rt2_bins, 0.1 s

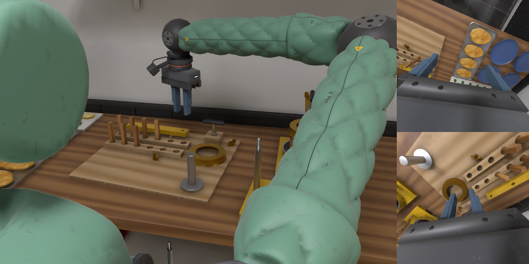R 839 -44 170, 0 0 -100, 57 82 0, 30. L 697 377 316, 0 0 -100, 0 100 0, 110. Camera -158 -247 582, 89 14 -43, 15 -99 -2

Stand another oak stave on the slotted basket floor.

0 140 143 125 128 128 143 186 128 128 128 128 128 128 0
